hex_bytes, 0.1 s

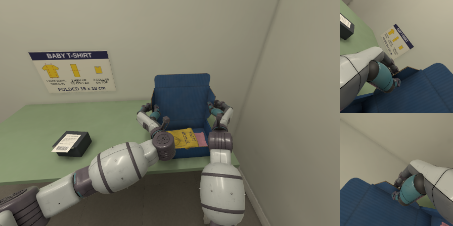R 216 396 649, -38 0 92, 92 0 38, 3, tips 22 49 152, 29 72 154, 5 72 153. L -82 400 626, 23 1 97, 97 0 -23, 3, tips 22 -50 151, 30 -73 154, 6 -73 154. Base. Head -5 35. Camera 1381, 0 57 82, 100 0 0

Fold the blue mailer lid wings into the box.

7FE7E280184D7FE7FFEE27FF7D280880082E80D7FF82D7FF8038177FD7B67FC800EFD7FF82A8008017D37FF8007D47FF800800800800800
